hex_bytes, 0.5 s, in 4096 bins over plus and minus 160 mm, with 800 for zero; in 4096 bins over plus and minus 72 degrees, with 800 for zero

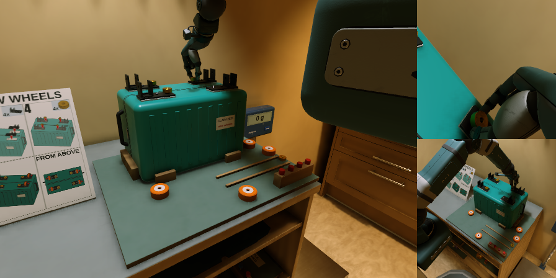R -49 133 824, 11 99 8, -59 0 81, 10, tips 13 28 124, 16 62 125, 7 45 63. Base. Camera 399, 0 41 91, 100 -1 0

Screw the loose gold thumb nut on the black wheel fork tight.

7FC80580580586B898FFF8228937C08197977D0800800800800800800
